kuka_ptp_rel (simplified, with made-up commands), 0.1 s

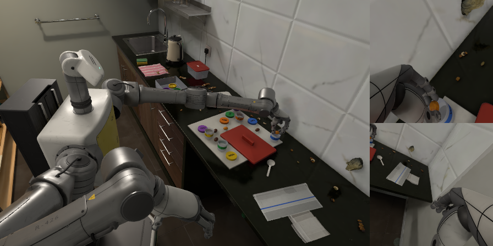R joints 76 122 -49 124 -73 70 -150, 402 -380 315, 0 0 -100, 100 0 0, 104, tips 9 -10 133, 25 112 135, 6 113 135, -11 113 131. L joints 76 29 -50 36 52 -60 28, 919 281 71, 0 0 -100, -100 -9 0, 18, tips 16 -34 134, 26 -67 136, 7 -68 135, -11 -45 64. Torso joints 600. Base. Camera 390 -676 855, 3 79 -61, 100 0 4

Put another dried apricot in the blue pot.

L: GRIP(3.0)
L: SET_thumb({thumb_x 0.1, thumb_y 1.4, thumb_z 0.2})
